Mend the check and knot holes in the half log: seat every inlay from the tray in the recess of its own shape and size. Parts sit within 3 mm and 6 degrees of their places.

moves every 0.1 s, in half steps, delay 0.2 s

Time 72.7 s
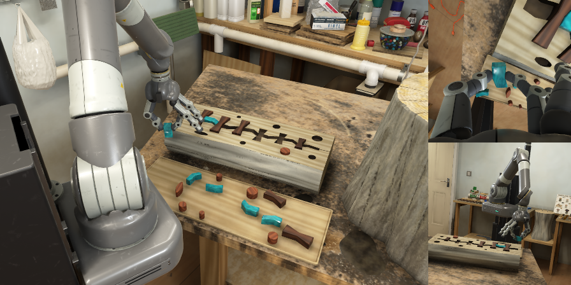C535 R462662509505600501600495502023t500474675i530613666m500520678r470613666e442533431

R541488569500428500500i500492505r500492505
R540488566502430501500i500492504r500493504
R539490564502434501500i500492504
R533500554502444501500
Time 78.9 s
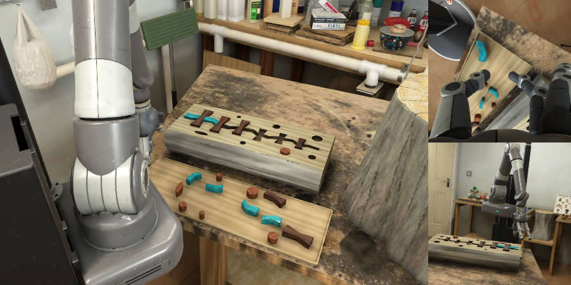C535 R445673472500600506488494599038t500468676i530618663m500529678r470619662e452521415

R487556475497494501500r500503497
R495544491r500503497
R501530498r500503497
R501514498
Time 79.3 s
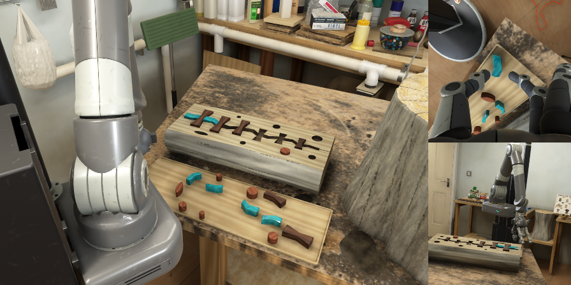C535 R442684465499600505482495598038t500468676i530619662m500529678r470617663e451525422

hold
hold
Rr500506495
R500502500t500504500m500495500r500509492
R500516500t500505500m500494500
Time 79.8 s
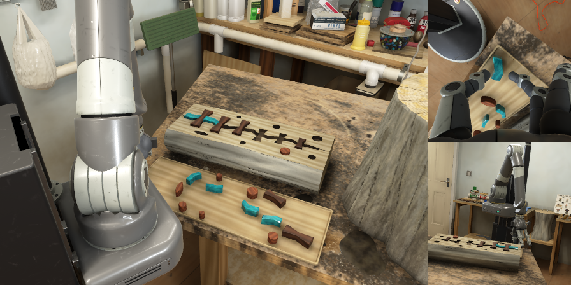C535 R442686465499600505482495598038t500468676i530619662m500529678r470616665e450526424

R500530500
R502530501t500505500m500494500
R502522501t500505500m500494500
R500510500t500505500m500494500
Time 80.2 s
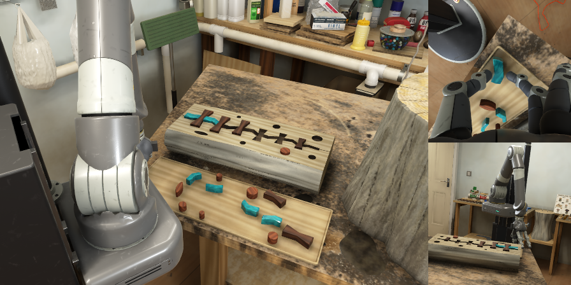C535 R442691465499600505482495598029t500472676i530619662m500524678r470620662e450528427

Rt500505500m500494500
Rt500505500m500494500
R500496500t500502499m500496498
R500482500t500505498i500503497m500491496r500502498
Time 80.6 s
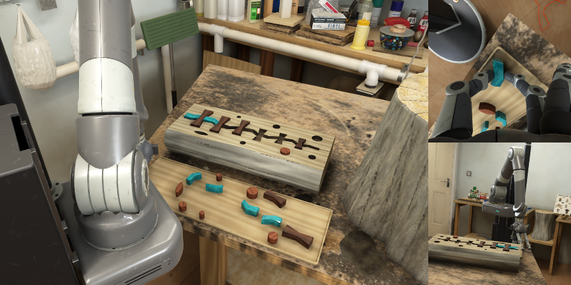C535 R442693465499600505482495598019t500476676i530619662m500519679r470620661e449530430

R500462500t500508496i500499501m500485493r500498502
R502432501500502500500t500509497i500495504r500494505
R507408503500508500500t500510497i500494505m500485495r500493505
R520406514500526500500i500493505r500493505
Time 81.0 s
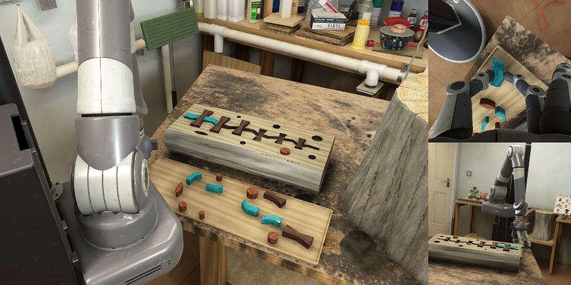C535 R442684465499600505483495598017t500477675i530616664m500517678r470617664e451525422

R533420524500546500500r500494504
R543448535498560499500i500496502m500485494r500494504
R550474540498568499500r500494504
R554490542500574500500
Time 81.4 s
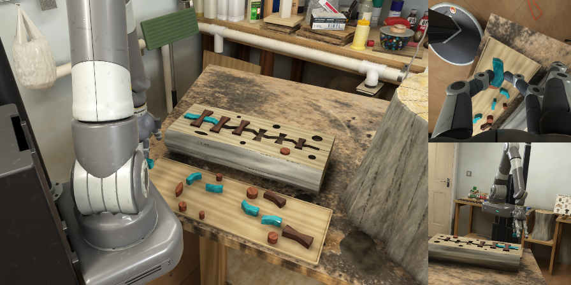C535 R449667470500600506514494599016t500478676i530607671m500517678r470609669e452518409

R554492540500574500500
R553492539500572500500
R552492541501572498500e486514527
R554492540501572498500
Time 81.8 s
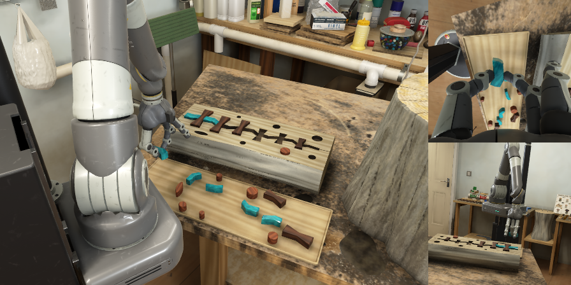C535 R459665478502600504560495580016t500477676i530602674m500517678r470605672e452519412

R552492541500572500500
R553492539500572500500
R554492540501574498500
R552492541501572498500
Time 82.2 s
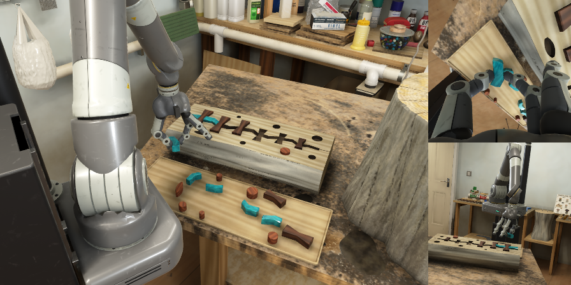C535 R473663488504600501596495529016t500477676i530602674m500517678r470605672e450524420

R552492541500572500500
R554492540500572500500
R554492540501572498500
R554492540501572498500
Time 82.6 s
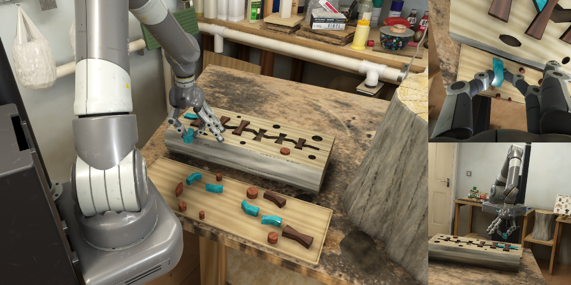C535 R484661497505600498596495473016t500477676i530602674m500517678r470605672e450529428

R554492540501572498500
R554492540501572498500
R554492540502572501500
R554492540502572501500
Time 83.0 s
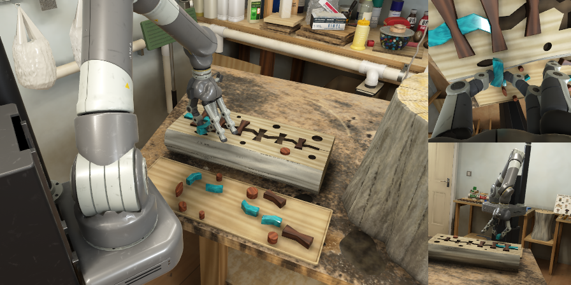C535 R496659506504600496566494426016t500477676i530602674m500517678r470605672e450537438

R554492540501572498500
R551492538501570498500
R548496535500564500500
R540506529502554501500
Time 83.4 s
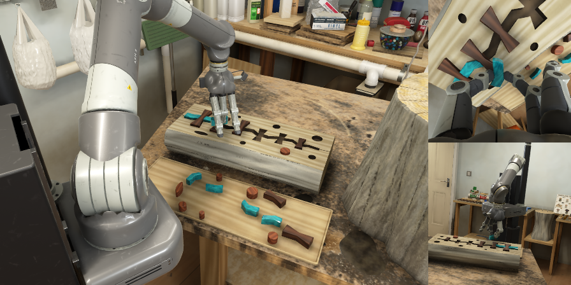C535 R507658514502600494523494403016t500477676i530602674m500517678r470605672e452545445

R531516523503542499500
R518520513501524498500
R507522503500508500500
R502514501
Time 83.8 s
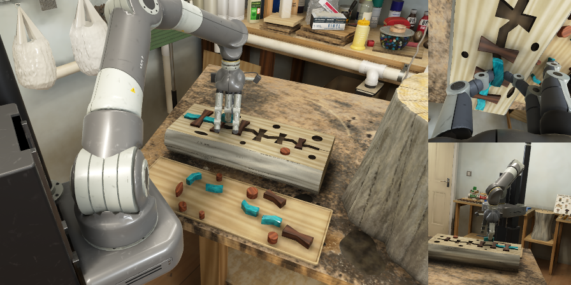C535 R515660520500600494486494401016t500477676i530602674m500517678r470605672e456554452

hold
hold
hold
hold
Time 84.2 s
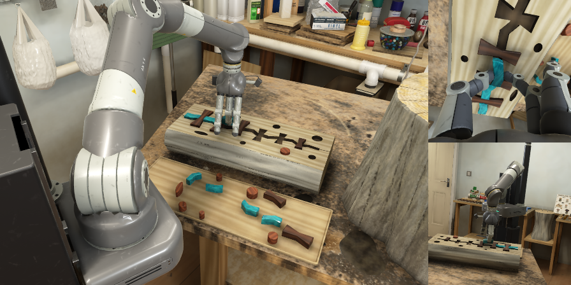C535 R515662520499600494484494401016t500477676i530602674m500517678r470605672e457557453

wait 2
R501498498503500497500
R502498496505500498500
R501498498505500509500
R503500499504500520500
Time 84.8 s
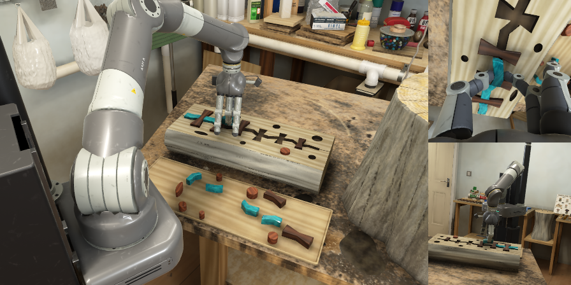C535 R515662520500600495484496401016t500477676i530602674m500517678r470605672e456556453

R507504499502500516500
R503506499501500507500
R500506500
R503504499501500498500
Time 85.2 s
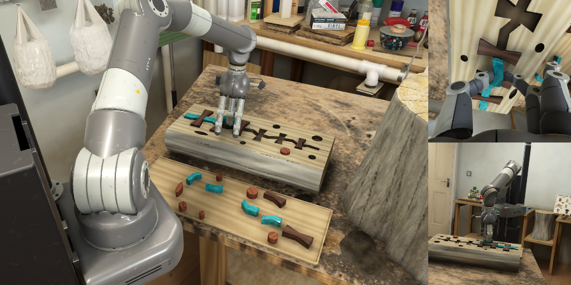C535 R516663520490600498485497401016t500477676i530602674m500517678r470605672e462556452

R500506500498500486500
R491510500496500474500
R491514500497500481500
R498516499499500497500
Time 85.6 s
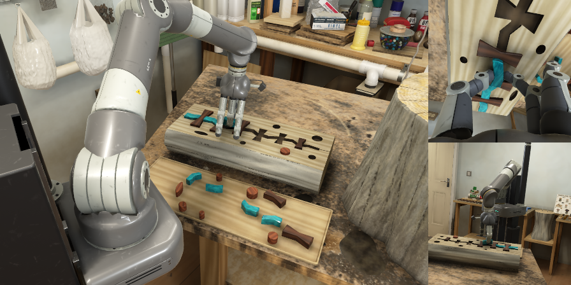C535 R516664520497600497484497401016t500477676i530602674m500517678r470605672e456556453

R504512500
hold
hold
hold
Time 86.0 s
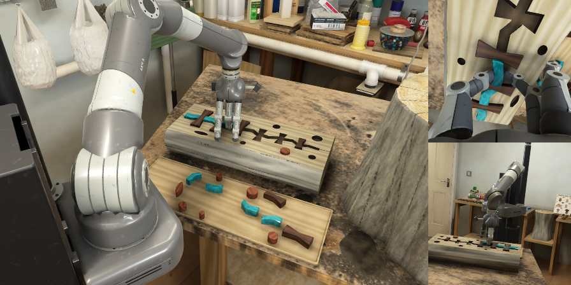C535 R515667520501600497484497401016t500478676i530602674m500517678r470605672e456557454

R503502499t500507498i500505497m500489496
Rt500502499i500502499m500496499
Rt500499500i500501500m500501500
Rt500498500i500499501m500502500
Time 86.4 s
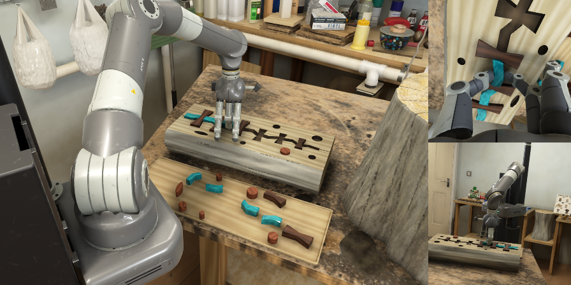C535 R515667520501600497484497401017t500478676i530603673m500517678r470605672e456557454

Rt500496500m500503500
R498496499t500495500m500503499
R497482497t500493500i500509494m500506499r500510493
R498470486500502500500t500497500i500512492r500511492
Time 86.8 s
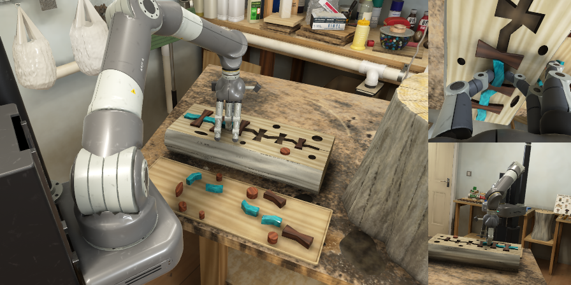C535 R515667520501600497484497401022t500475676i530602674m500520679r470605672e456557453

R489474451500506500500t500499500i500518487r500511492
R480482414499508502500t500501500i500512491r500511491e463444461
R473490391497508501500r500510492e461438451
R471496384497508501500e467438446
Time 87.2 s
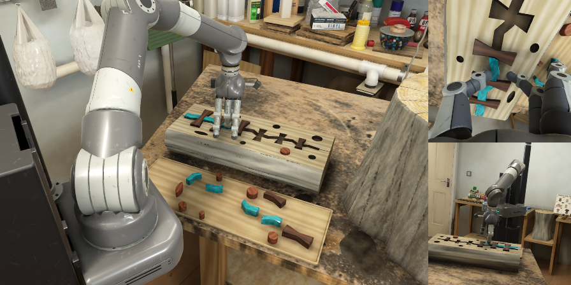C535 R514663515501600497482497402031t500471676i530610669m500525678r470614666e453552450

R470498381497510503500i500505496r500504496e474442442
R471500379495510502500e478446442
R472512382496510500500i500505496r500501499
R475530390496510500500i500505496
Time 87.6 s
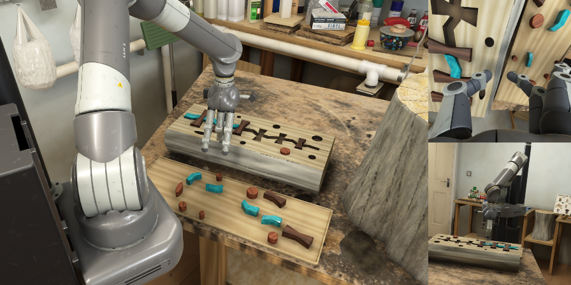C535 R508661490500600496476496403031t500472676i530614666m500526678r470624658e446538438

R481562417497506503500i500505496
R486584448497504503500i500505496
R494584473i500505495
R500570491i500505496
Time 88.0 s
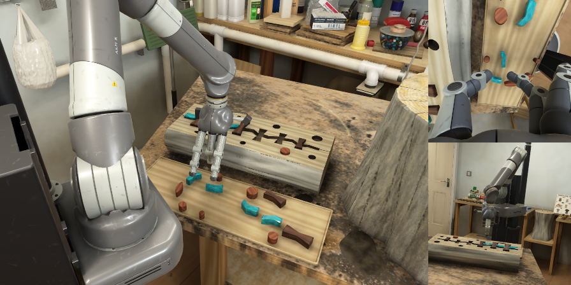C535 R502671466498600495469494405031t500472676i530620662m500526678r470625657e445533433

R501550498i500504496
R500530500i500503497
R500514500i500505496
hold
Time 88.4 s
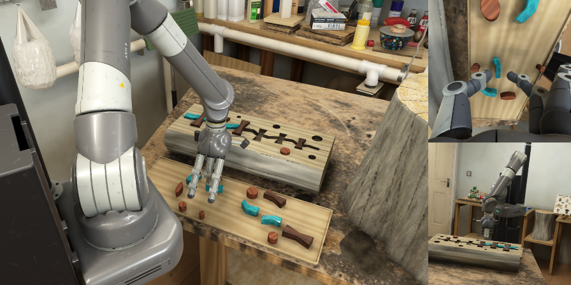C535 R501685463498600493469493405031t500472676i530621660m500526678r470625657e448539440

hold
R500498500i500503497
hold
hold
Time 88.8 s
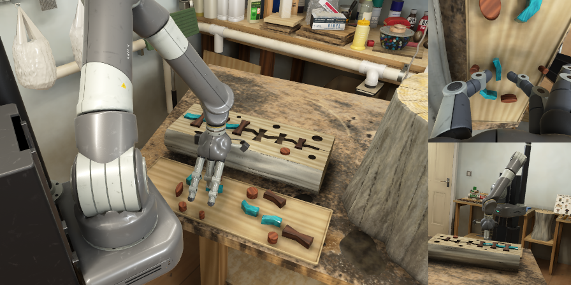C535 R501686464498600494469493405031t500472676i530623658m500526678r470625657e448540440

R500516500t500505500i500502498m500496500
R500530500
R500532500m500496500
R500522500t500505500m500496500
R501510498t500505500m500496500
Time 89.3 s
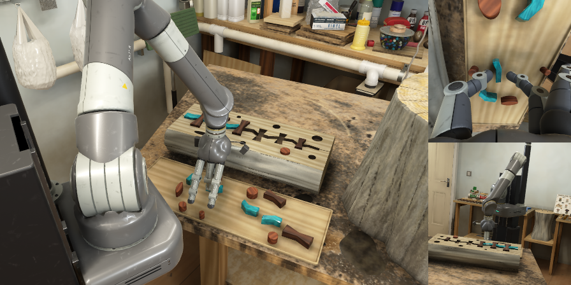C535 R501690464498600493469493405025t500475676i530622659m500523678r470625657e450543443

Rm500496500
R500500500t500505500m500496500
R498498499t500505500m500496500
R498482499m500496500
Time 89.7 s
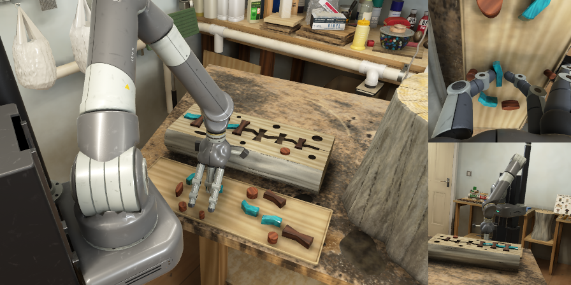C535 R501693464498600494469493405017t500480676i530622659m500519678r470625657e450544444

R500458500t500501500m500500501
R503426499t500503499i500501499m500495498r500498502
R505400502500494500500t500506497i500498502m500489495r500493506
R521396507500478500500t500509496i500494505m500485493
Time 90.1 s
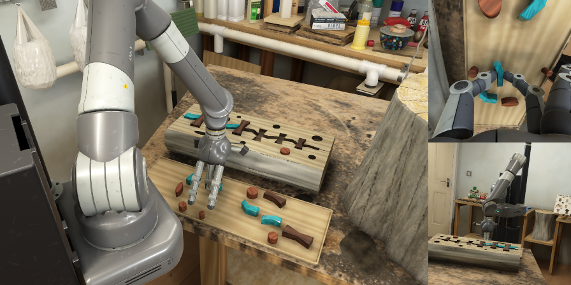C535 R501686464498600494469493405012t500483676i530622659m500518679r470625657e448538438

R538406513500462500500i500492507r500493506
R557438519498446499500t500509497i500491507m500486495r500492506
R569468522498432499500i500492506r500492506
R573486524500426500500r500492506
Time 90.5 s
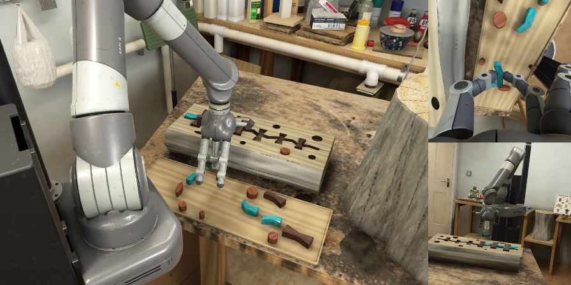C535 R505667465499600494484494401009t500484675i530617663m500516677r470618662e447529428

R573492522500428500500i500496502r500492505
R572492521500428500500r500493505
R571492523500426500500r500496502
R571494523500426500500i500495503r500496502
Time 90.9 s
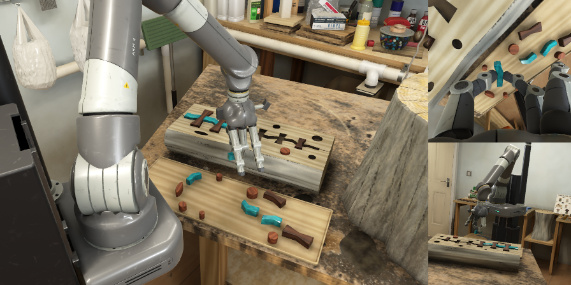C535 R523662470503600494543493410009t500484676i530608670m500516677r470608670e462530429

R573494522503428499500i500492504r500501499
R573492522503428499500
R572492521501426498500
R571494523500426500500i500495502
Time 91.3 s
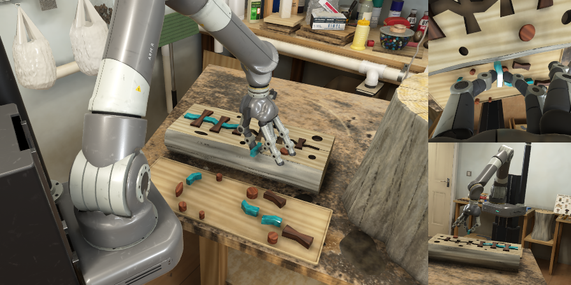C535 R537661475505600496581494442009t500484676i530604672m500516677r470600675e471532430

R571494523502428501500i500495502
R572492521502428501500
R572492521501428498500
R571494523501426498500
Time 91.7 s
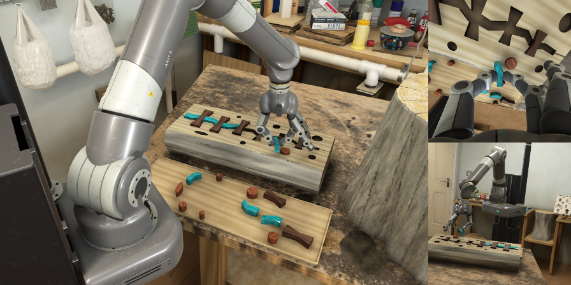C535 R555659481506600500600494501009t500484676i530596675m500516677r470603673e488537428

R571494523502426501500
R572494521502430501500
R568496520501434498500
R554506516501444498500
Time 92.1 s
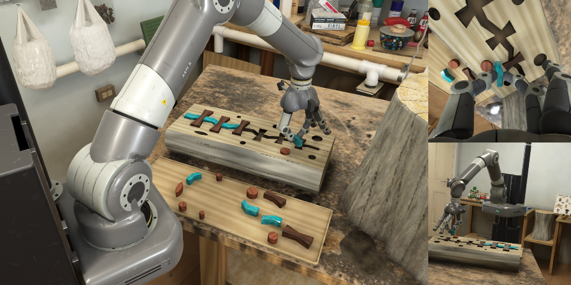C535 R571658486505600503584494555009t500484676i530595676m500516677r470603673e502544427

R542516515502458501500
R525522507502474501500
R510522502501490498500
R500514500501498498500
